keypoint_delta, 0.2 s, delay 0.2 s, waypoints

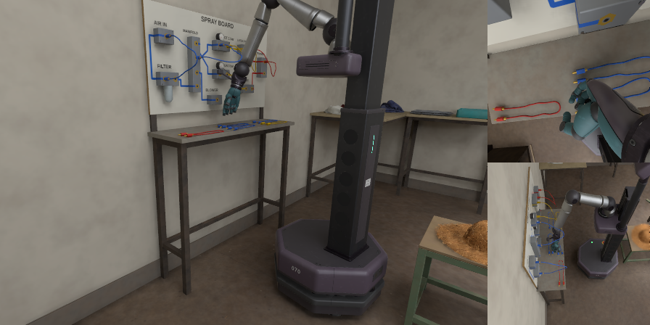R -90 126 1451, -17 62 -76, -26 72 64, 10, tips 18 29 106, 17 65 108, 6 43 74, -10 40 66, -22 39 60. Base. Camera 996, 0 25 97, 100 -2 0

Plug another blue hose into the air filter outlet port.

R504496509518507502509511508t500500500i500500500m500500499l500500500 B500500500
